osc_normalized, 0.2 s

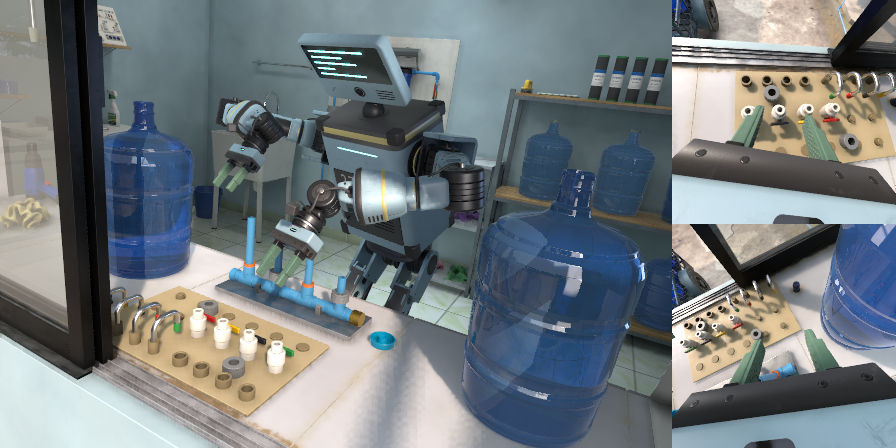R 553 -123 303, 67 1 -74, 1 -100 0, 56. L 662 241 191, 66 0 -75, 1 -100 1, 55. Base. Camera 1258 983 608, -69 -66 -29, -71 70 10

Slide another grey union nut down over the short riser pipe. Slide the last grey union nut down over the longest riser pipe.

[0.000, 0.000, 0.000, 0.000, 0.000, 0.000, -0.02, 0.000, 0.000, 0.000, 0.001, -0.003, 0.000, 0.00, 0.108, -0.010, -0.051]
